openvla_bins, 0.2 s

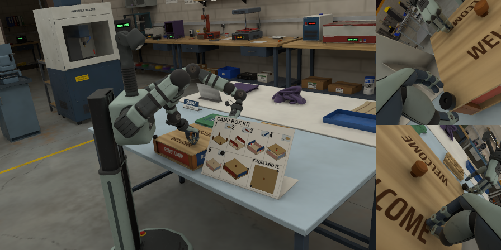R 26 95 1805, 11 93 34, 85 -26 45, 0, tips 9 35 101, 19 38 104, 4 43 105, -9 35 51. L 237 33 1860, 10 93 35, 57 -34 75, 46, tips 13 -10 104, 20 -68 105, 6 -69 105, -8 -34 55. Base. Camera 1613, -10 -93 -34

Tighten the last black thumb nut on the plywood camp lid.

128 128 128 128 128 128 1 128 128 128 128 128 128 128 128 128 128 128 128 128 128 128 120 53 99 148 128 128 128 128 128 128 128 128 128 128 128 128 128 128 128
